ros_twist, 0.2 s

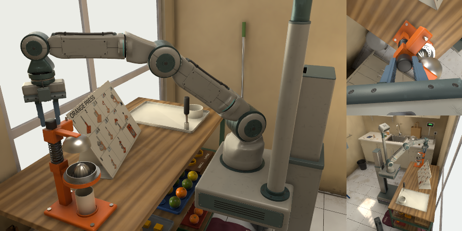R 569 386 320, -1 2 -100, -74 -67 0, 31. Base. Camera -109 1010 702, 37 -84 -40, -92 -40 -1

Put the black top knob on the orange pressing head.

twist: {linear: {x: -0.001, y: -0.002, z: 0.000}, angular: {x: -0.02, y: 0.03, z: -2.04}}
gripper: {position: 0.025}
cmd_vel: {linear: {x: 0.000, y: 0.000}, angular: {z: 0.00}}
